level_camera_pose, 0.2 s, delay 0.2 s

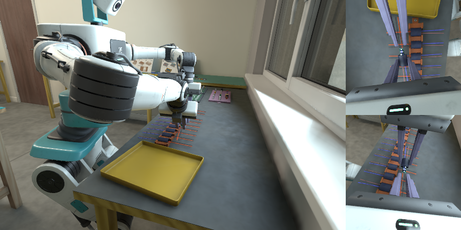R 43 305 717, 12 73 68, 98 0 -18, 16. L 57 305 789, -2 99 -10, -98 0 18, 30. Base. Camera 378, 1 34 94, 100 -3 0
R511576429512573568598500482016 L514576447498599490402500518030 B500500500

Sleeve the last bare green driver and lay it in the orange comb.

R511576429512573568598500482007 L514576447498599490402500518027
